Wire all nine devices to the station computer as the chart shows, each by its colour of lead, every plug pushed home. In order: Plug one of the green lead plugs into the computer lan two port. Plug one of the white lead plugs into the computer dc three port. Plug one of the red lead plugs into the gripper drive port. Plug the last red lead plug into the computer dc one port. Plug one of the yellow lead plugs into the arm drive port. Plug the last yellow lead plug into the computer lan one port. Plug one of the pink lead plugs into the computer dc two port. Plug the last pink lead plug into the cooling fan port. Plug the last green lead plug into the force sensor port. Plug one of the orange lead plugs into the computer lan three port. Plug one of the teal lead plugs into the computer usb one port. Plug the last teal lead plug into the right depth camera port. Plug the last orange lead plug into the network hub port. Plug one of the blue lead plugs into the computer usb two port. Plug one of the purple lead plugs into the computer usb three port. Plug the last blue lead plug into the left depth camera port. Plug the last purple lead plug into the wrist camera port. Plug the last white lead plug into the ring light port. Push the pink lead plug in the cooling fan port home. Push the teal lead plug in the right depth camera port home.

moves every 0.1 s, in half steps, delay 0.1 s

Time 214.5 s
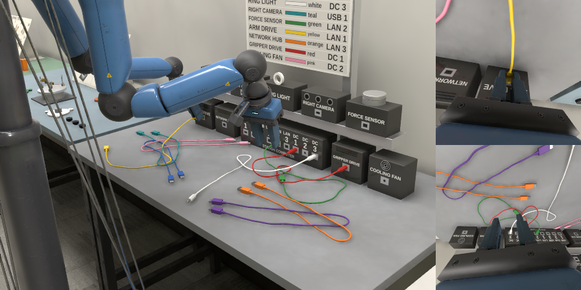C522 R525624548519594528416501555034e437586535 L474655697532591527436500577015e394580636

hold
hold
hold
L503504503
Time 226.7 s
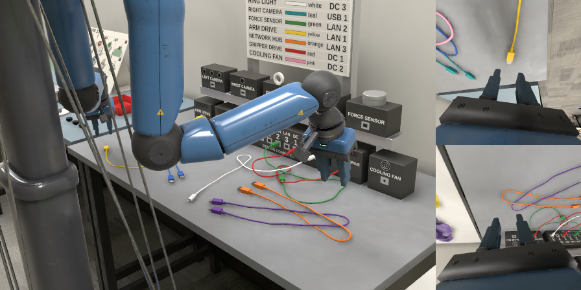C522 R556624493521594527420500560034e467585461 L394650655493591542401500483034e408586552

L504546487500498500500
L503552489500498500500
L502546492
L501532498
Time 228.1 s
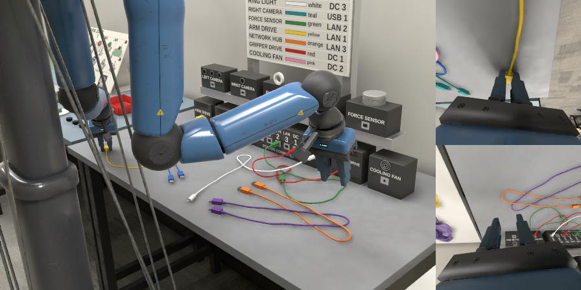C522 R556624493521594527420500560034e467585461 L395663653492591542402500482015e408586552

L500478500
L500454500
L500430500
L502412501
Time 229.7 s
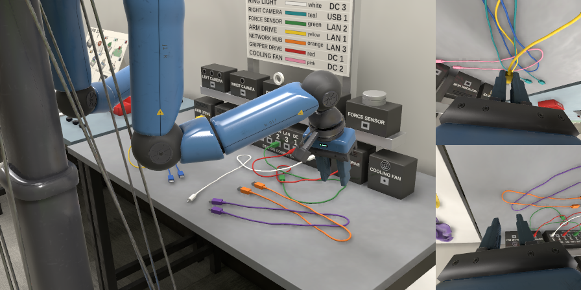C522 R556624493521594527420501560034e467585461 L455642642516589542407500536014e409586547

L620512467501532498500
L619512465501530498500
L618514462499530498500
L616514460498528499500
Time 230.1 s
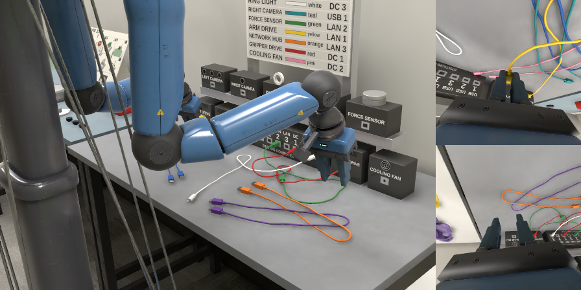C522 R556624493521594527420501560034e467585461 L481644634526589538417500556014e415586553

L616516460498526499500
L615518459498524499500
L608518466498522501500
L599518475498518501500
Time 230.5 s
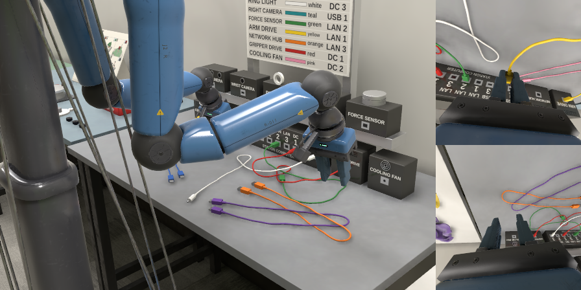C522 R556624493521594527420501560034e467585461 L506648625532590531430500571014e427583560

L583522494498512501500
L566524509498508501500
L549520519
L532516518
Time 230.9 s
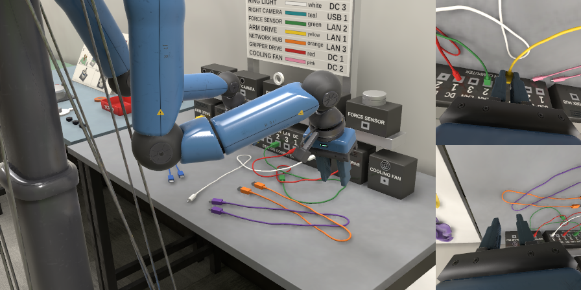C522 R556624493521594527420500560034e467585461 L524653625533591527436500577014e441577568

L516510511
hold
hold
hold
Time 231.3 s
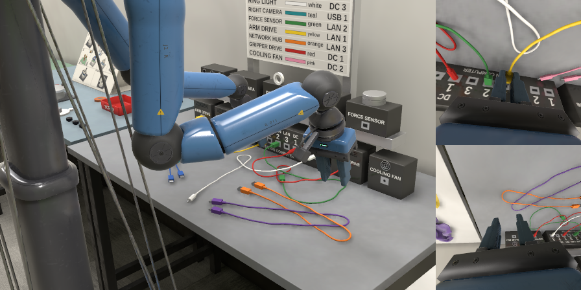C522 R556624493521594527420500560034e467585461 L527655627533590527436500577014e444576570

hold
L506500502
L511498505499500502500
L512498508
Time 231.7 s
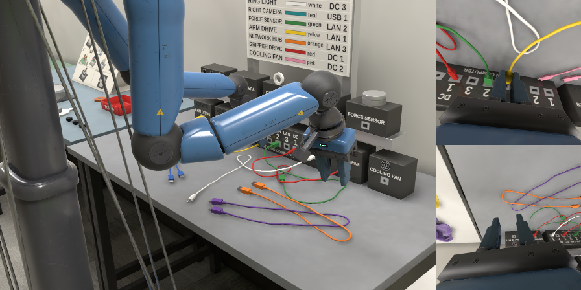C522 R556624493521594527420500560034e467585461 L527655627533591527436500577014e446575570

L514498508
L514500510
L516500515
L518500516
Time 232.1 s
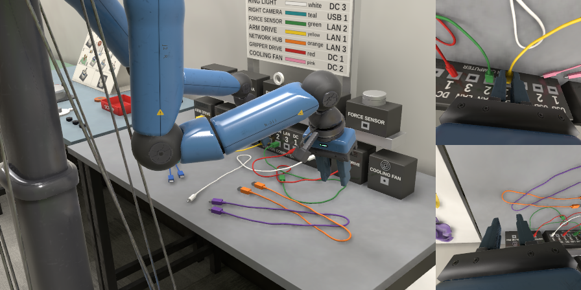C522 R556624493521594527420500560034e467585461 L530655629532591527436500577014e450572573

L521500519
L518500516501500498500
hold
L507500506
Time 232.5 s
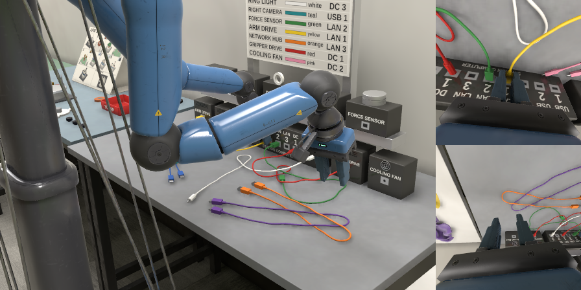C522 R556624493521594528420501560034e467585461 L531655630531591526436500577014e452570575

L498500499
L498500499
L498500499
hold
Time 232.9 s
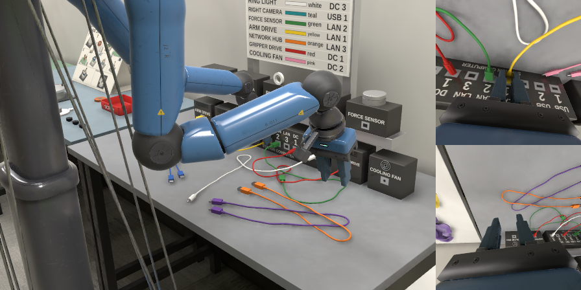C522 R557624493521594527420500560034e468585461 L531655630532591527436500577014e450572573

hold
L498500499500500500519
hold
hold
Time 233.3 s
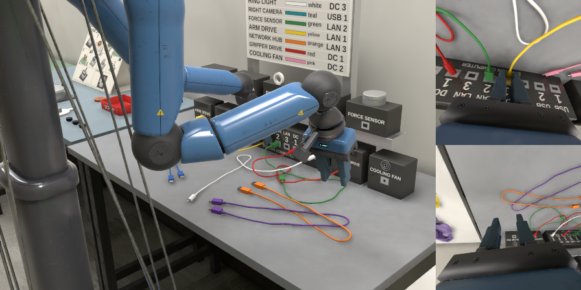C522 R557624493521594527420500560034e467585461 L531655630532591527436500577014e450572573

hold
hold
hold
L501496498
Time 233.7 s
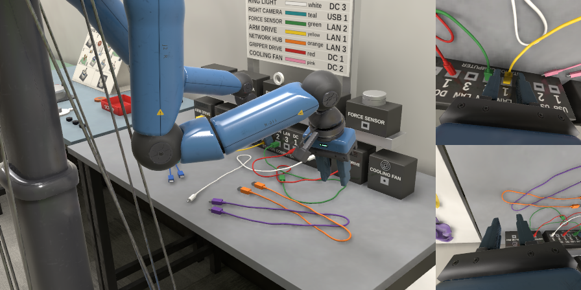C522 R556624493521594527420500560034e467585461 L531655630532591527436500577033e450572573

L494484492501500498500
L482468484
L465452471
L451440460
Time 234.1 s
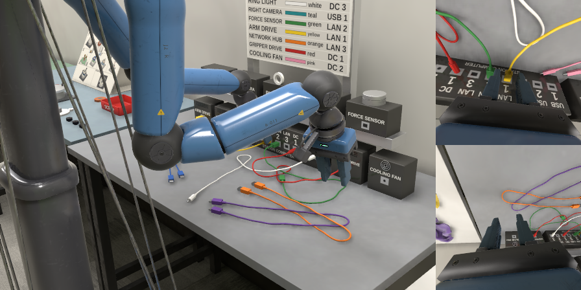C522 R557624493521594527420500560034e467585461 L528650627533590527436501577033e442577568

L441436453
L438436448
L438440448
L441446453499500502500
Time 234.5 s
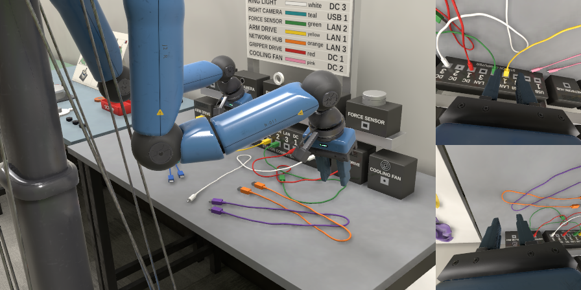C522 R556624493521594527420500560034e467585461 L515636616534590527436501577033e426584557

L455460463
L470474474499500502500
L485486487
hold
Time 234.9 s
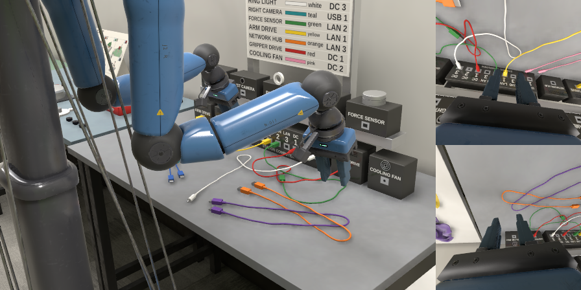C522 R556624493521594527420500560034e467585461 L506628609533591527436500577033e419585552

hold
hold
hold
B505504500
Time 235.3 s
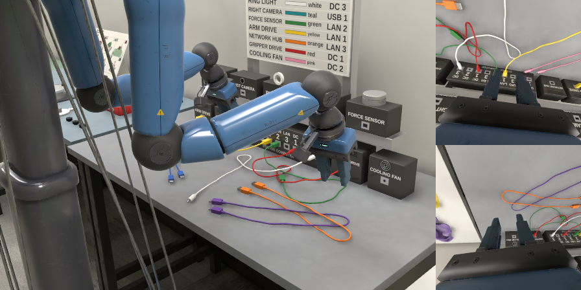C522 R556624493521594527420500560034e467585461 L506628609532591527436500577033e419585552

B514510500
B523516499
B526519499
B525519499
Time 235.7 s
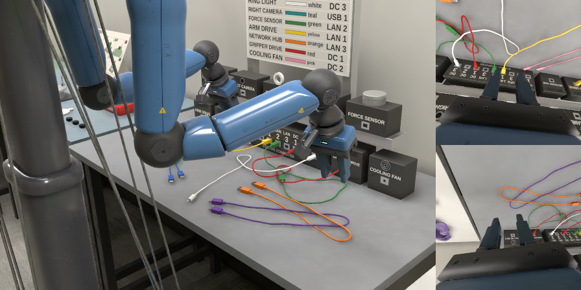C522 R558624500521594528420500561034e470585472 L508627616533591527436500577033e422585563

B520515500
B511508500
hold
hold
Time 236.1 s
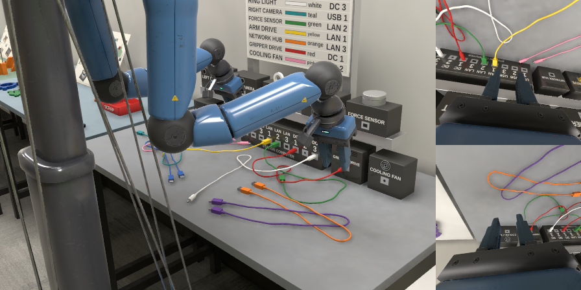C522 R561624512521594526420501561034e472585479 L511629628532591526436501577033e424585570

hold
hold
hold
hold
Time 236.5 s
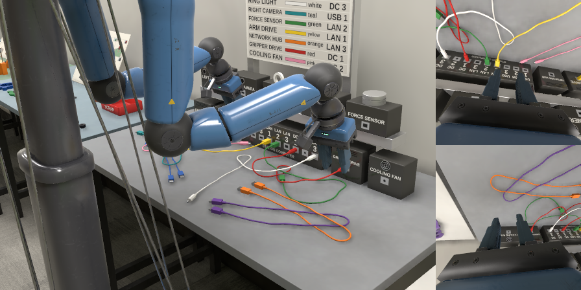C522 R560624509521594528420500561034e471585478 L510627625533591527436500577033e423585569

hold
hold
L498496493
hold
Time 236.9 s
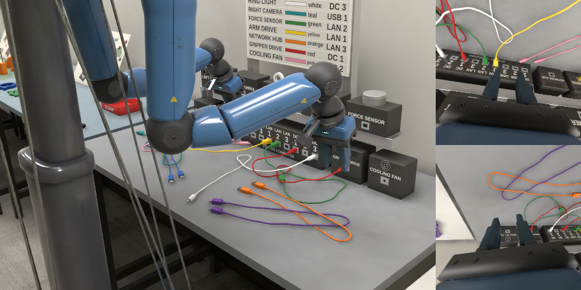C522 R561624510521594527420501561034e472585478 L510628626532591527436500577033e423585569

L495504511501504502500
L488514528502510509500
L475524547502518515500
L462534564504526522500
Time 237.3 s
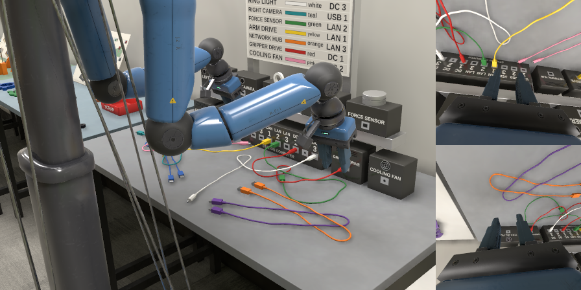C522 R561624510521594527420500561034e472585478 L508630629530592526441496581033e425585571

L453538572502534528500
L449540572500540529500
L450540571496544528500
L453540567492546527500
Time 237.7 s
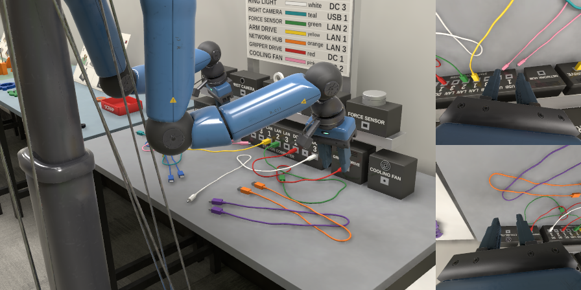C522 R561624510521594527420500561034e472585478 L498639645517597520467487594033e431583581

L454538562489548524500
L455536553485548523500
L460528542484540518500
L471518527488530511500
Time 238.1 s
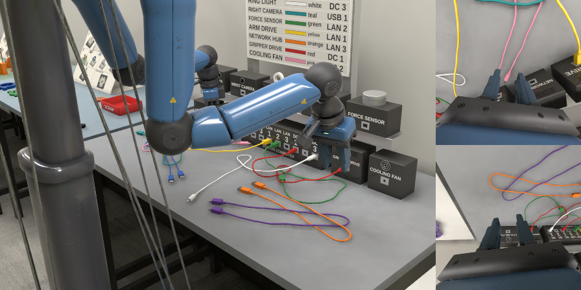C522 R561624510521594527420500561034e472585478 L488647659504600505505494600033e437577594

L483508514492520506500
L493502504497508503500
L498498499
hold
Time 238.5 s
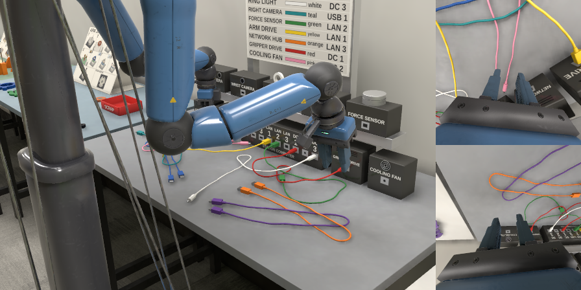C522 R561624510521594527420500561034e472585478 L484649661500600500517500599033e438575598

hold
hold
hold
L499502502
hold
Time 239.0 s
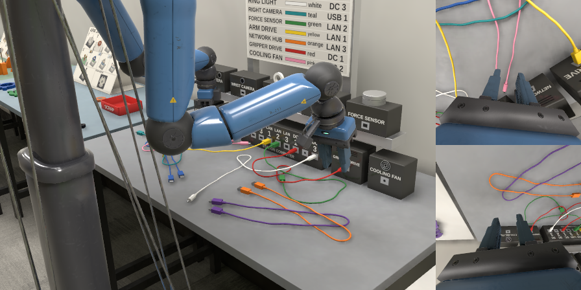C522 R561624510521594527420500561034e472585478 L485649661500600500517500599033e438575598

L499500502
hold
hold
L500498500500500500478
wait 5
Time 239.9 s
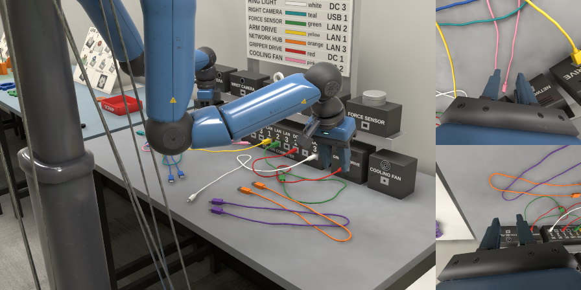C522 R561624510521594527420500561034e472585478 L485649662500600500517500599033e438575598

hold
hold
L502502501
L513510500506500500500
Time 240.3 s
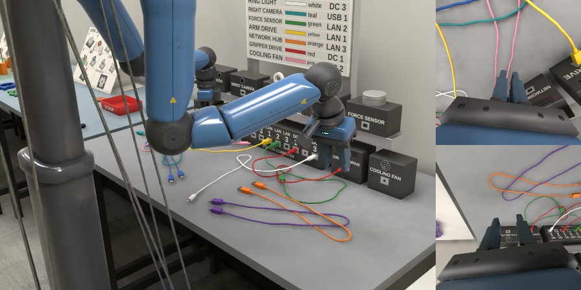C522 R561624510521594527420500561034e472585478 L485649662500600500517500599011e439575598

L523520499511500499500
L535532496516500496500
L543538496520500496500
L533542495515500498500
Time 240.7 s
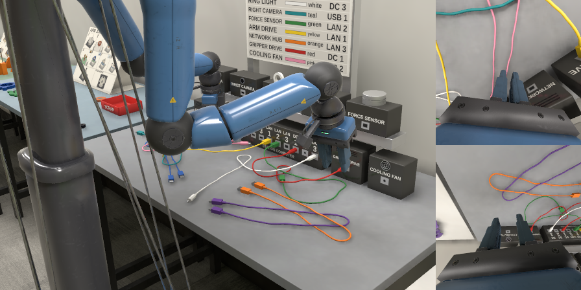C522 R561624510521594527420501561034e472585478 L491655661502600510516490598011e441575596

L518540497507500498500
L506534500
L500524500
L500510500
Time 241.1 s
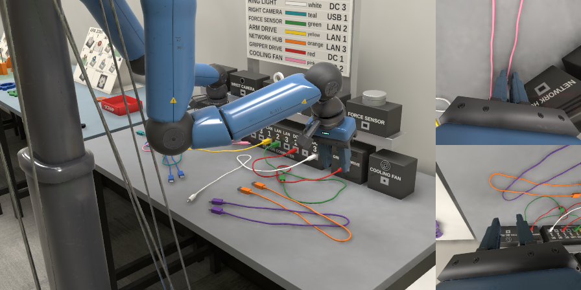C522 R561624510521594527420500561034e472585478 L494663661502599514516485598011e444573598

hold
hold
hold
L498500499500500500488
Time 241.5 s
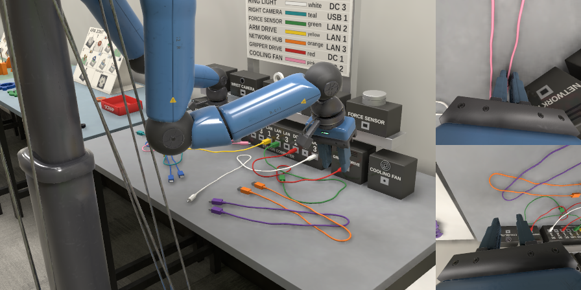C522 R561624510521594527420500561034e472585478 L495664661503599515516485598011e444573598

hold
hold
hold
hold
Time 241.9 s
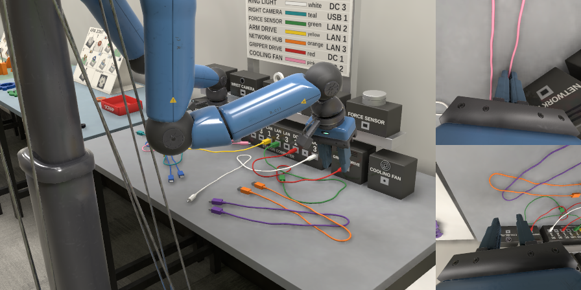C522 R561624510521594527420500561034e472585478 L494664661503599515516485598005e444574598

hold
hold
L497492495500502500500
L495478490500506500500
L487478480500514500500
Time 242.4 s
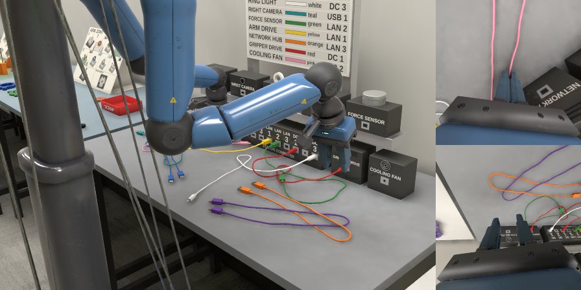C522 R561624510521594527420500561034e472585478 L494662660503599515518485597005e442575595

L479490466500520500500
L475500459500524500500
L475502457500524500500
L475502459500524500500
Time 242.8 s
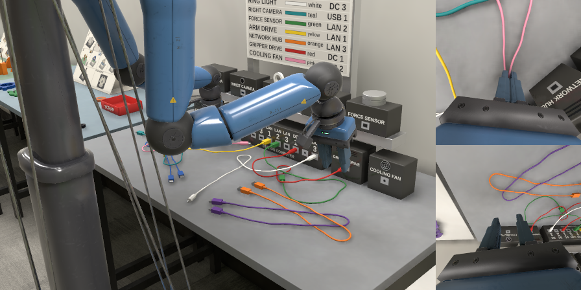C522 R561624510521594527420500561034e472585478 L489661652506599514535485593005e434581586

L475504459500524500500
L481510467500520500500
L487518480500514500500
L493516489
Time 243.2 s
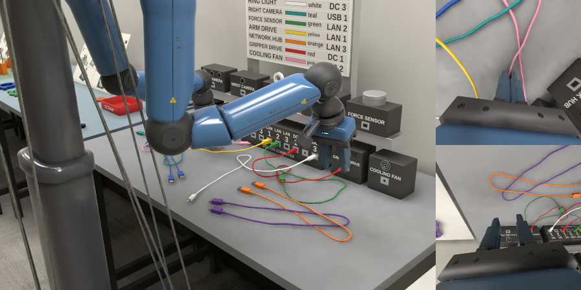C522 R561624510521594527420500561034e472585478 L484663644508599513548485586005e428583580

hold
hold
hold
L500500500500500500514
L500500500500500500513
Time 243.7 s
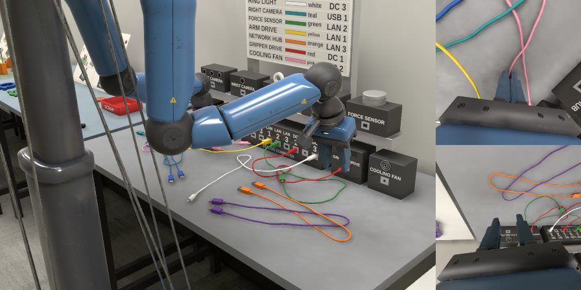C522 R561624510521594527420500561034e472585478 L484664644508599513549485586005e428583580

hold
hold
hold
hold
hold
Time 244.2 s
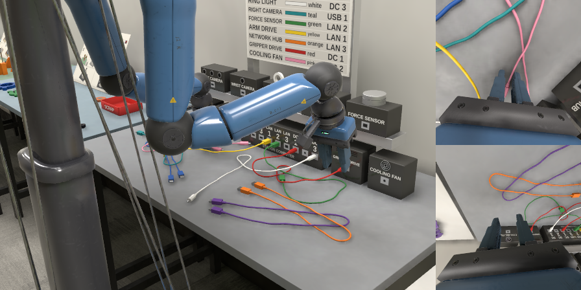C522 R561624510521594527420500561034e472585478 L484664644508599513549485586018e428583580

L501488498
L499472498
L503462490493500496500
L510458482479502485500
